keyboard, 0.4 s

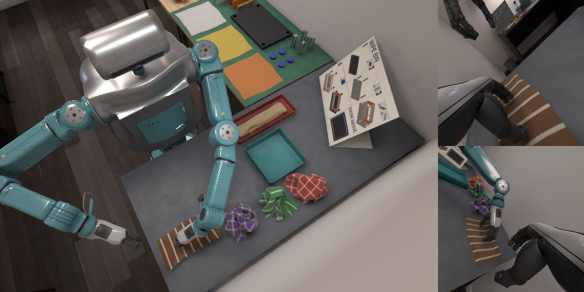R -344 849 77, 16 98 -7, 90 -18 -39, 59, tips 15 10 124, 21 84 125, 4 84 125. L -161 996 94, -1 100 -1, 86 1 51, 66, tips 15 -6 125, 21 -88 126, 4 -88 126. Base. Camera 1781, -4 90 44, 100 5 0

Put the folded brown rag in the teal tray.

L> a4 z16 thumb 0 7 0 index 0 -7 0 middle 0 -7 0
